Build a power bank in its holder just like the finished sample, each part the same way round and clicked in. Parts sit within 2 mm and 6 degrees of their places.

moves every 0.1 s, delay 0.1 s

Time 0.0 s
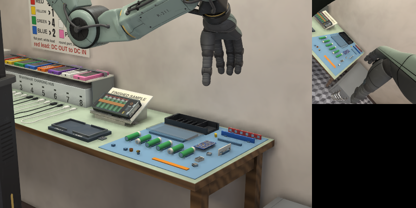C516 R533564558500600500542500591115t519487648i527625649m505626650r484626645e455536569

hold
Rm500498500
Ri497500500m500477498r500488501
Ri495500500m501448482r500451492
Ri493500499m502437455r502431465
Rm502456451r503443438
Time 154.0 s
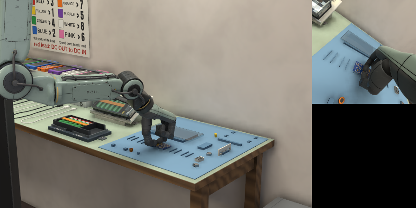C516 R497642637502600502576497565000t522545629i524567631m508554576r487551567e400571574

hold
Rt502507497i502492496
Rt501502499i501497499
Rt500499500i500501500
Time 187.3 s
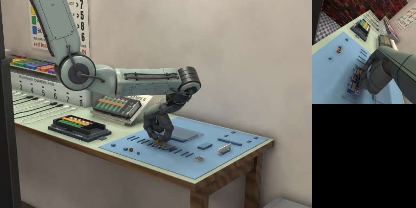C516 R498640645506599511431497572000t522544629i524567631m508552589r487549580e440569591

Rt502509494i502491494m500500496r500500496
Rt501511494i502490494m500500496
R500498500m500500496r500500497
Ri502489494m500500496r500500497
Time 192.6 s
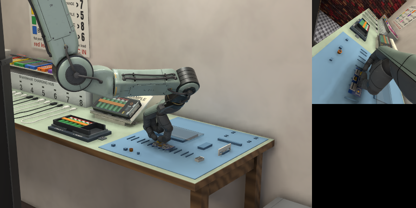C516 R497640644507599510433497574000t522544629i525567631m508552589r487548580e438569590

Rt500504500i500497500
Rt500504500i499500500
Rt500504500
Rt501502498i501495497r500500499
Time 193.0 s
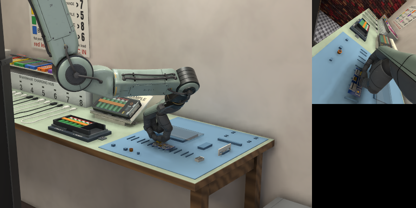C516 R497640644507599510433497574000t522547629i525564631m508552589r487548580e438569590

Rt500503498i501493497m500500497r500500497
R500499500m500500496r500500496
R501498500t501504498i501494497m500500496r500500496
Rt501505497m500500496r500500497
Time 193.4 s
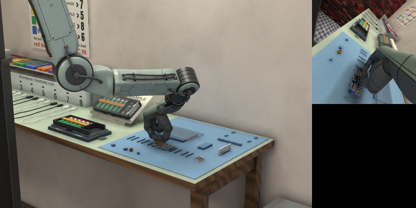C516 R497640644507599510433497574000t522548628i525562631m508553586r487548577e438569590

R501500501t501506497i501494496m500500496r500501497
Rt501507497i501493496m500500497r500501497
R500501500m500500497
R500501500t501508496r500501498
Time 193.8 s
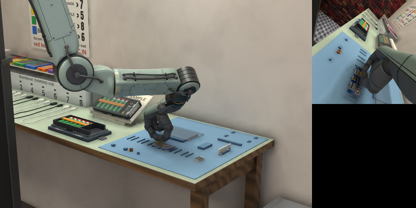C516 R498640645507599510433497574000t522548628i525562631m509553582r487549573e439569590

R500501500t501504498i501495497m500500496r500501497
Rt500501499i500499499r500501497
Rm500501500r500501499
Rt501504497i501496497m500500503r500500502
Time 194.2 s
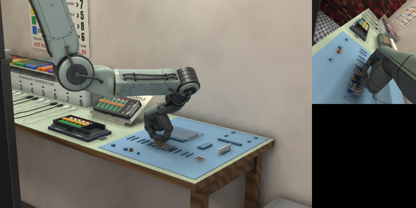C516 R498640645507599510433497574000t522548628i525562631m509553577r487550569e439569590

Rt502509496i502491495m500500502r500500502
Rt502511495i502489494m500500499r500500499
Rt501509496i501491495m500500499r500500499
Rt500502498i499499497m499500503r500499503
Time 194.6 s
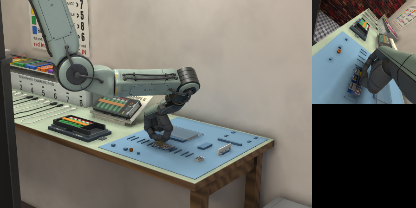C516 R498640645507599510433497574000t522549628i527561630m509553579r487551570e439569590

R500499500t500494500i498508499m499499508r500499507
Rt501490501i499511500m500500509r500499507
Rt500492502m500500506r500499506
Ri499505501
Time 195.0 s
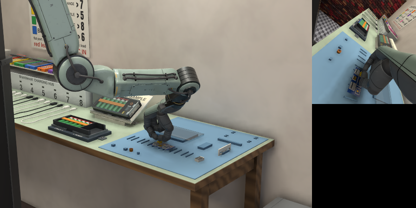C516 R498640645507599510433497574000t522544628i525569629m508552586r487549576e439569590

Rm500500502
hold
R500499500
R500496500
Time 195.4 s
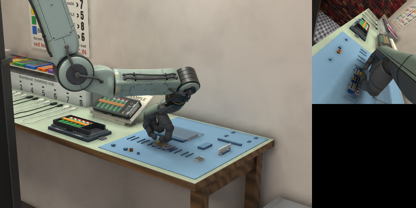C516 R498640645507599510433497574004t522540629i524573630m508552589r487549579e439569590

R501495499498500498500
R505495498494501493500
R508494497492502492500
R510495495495501495500
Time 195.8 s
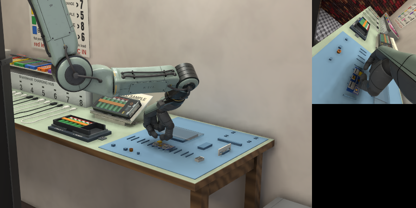C516 R499638644512599506434503575004t522540629i524574630m508552590r487549579e437569590

R509498495
R505499497
R502499499
hold
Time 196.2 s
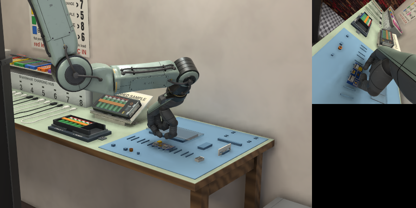C516 R503637642516599502435509575004t522540629i524574630m508552590r487549579e438569590

hold
R491503504505500505500
R484506507509499510500
R488506504507499507500
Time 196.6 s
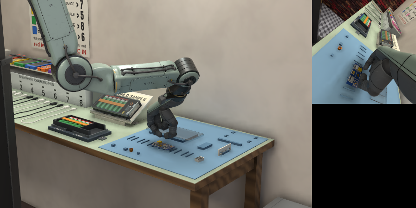C516 R501637643513599505434505575004t522540629i524574630m508552590r487549579e438569590

R496505501
R499505500
R500503500
R501502500
